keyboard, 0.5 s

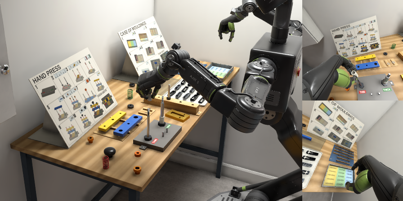R 410 596 2026, -1 100 -1, -69 0 72, 27, tips 15 18 125, 15 75 126, 7 44 74, -10 40 66, -21 39 60. L 9 614 1323, 6 94 34, 98 0 -19, 9, tips 15 -36 124, 23 -61 125, 6 -59 125, -10 -43 56, -22 -42 51. Base. Camera 828, 1 43 90, 100 -2 0

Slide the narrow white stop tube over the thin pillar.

R> a1 L> f18 w2 x9
